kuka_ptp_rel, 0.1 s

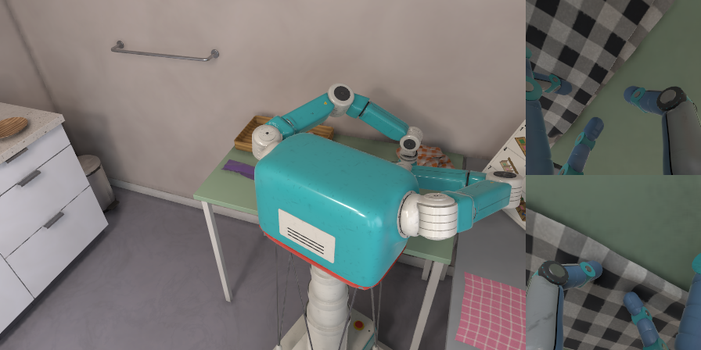R joints 73 34 -85 123 69 -83 14, 301 -86 15, 2 -1 -100, 0 100 -1, 33, tips 0 -23 123, 96 0 109, 0 23 123, -95 0 110. L joints 104 12 -103 74 111 -62 -8, 436 -47 62, -2 -1 -100, -12 99 -1, 32, tips 0 22 123, 92 0 112, 0 -23 123, -96 0 108. Torso joints 422. Base. Camera -735 -468 1095, 55 55 -62, 65 -75 -9

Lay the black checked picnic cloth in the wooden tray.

R: PTP_REL {A1 -0.13, A2 -0.03, A3 -0.12, A4 -0.21, A5 -0.16, A6 0.13, A7 -0.15}
R: GRIP(32.4)
L: PTP_REL {A1 -0.01, A2 -0.02, A3 0.00, A4 -0.05, A5 0.01, A6 -0.02, A7 -0.03}
L: GRIP(31.4)
